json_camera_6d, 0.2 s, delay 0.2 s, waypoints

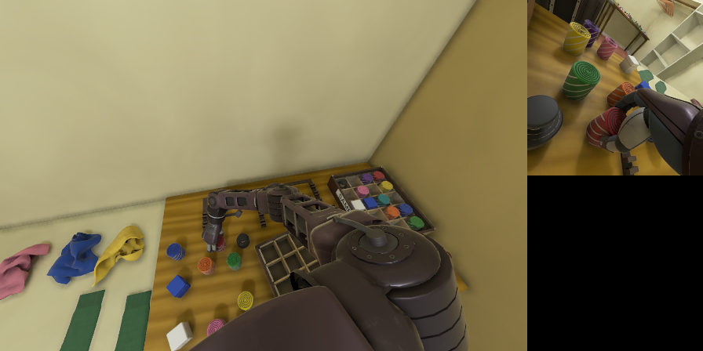R -181 268 705, 0 63 78, -35 73 -59, 38, tips 13 14 105, 20 64 105, 5 65 105, -8 34 53, -17 33 48. Base. Camera 1586, 0 -63 -78
{"arm": {"position": [-0.181, 0.268, 0.705], "rotation": [0.937, 0.272, -0.220, -0.349, 0.731, -0.587], "gripper": 0.038, "thumb": [0.013, 0.014, 0.105], "index": [0.020, 0.064, 0.105], "middle": [0.005, 0.065, 0.105], "ring": [-0.008, 0.034, 0.053], "little": [-0.017, 0.033, 0.048]}, "base": [0.000, 0.000, 0.000]}

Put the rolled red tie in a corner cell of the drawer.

{"arm": {"position": [-0.181, 0.243, 0.675], "rotation": [0.937, 0.274, -0.218, -0.350, 0.732, -0.584], "gripper": 0.035, "thumb": [0.013, 0.016, 0.105], "index": [0.020, 0.062, 0.105], "middle": [0.005, 0.064, 0.105], "ring": [-0.008, 0.034, 0.054], "little": [-0.018, 0.033, 0.048]}, "base": [0.000, 0.000, 0.000]}
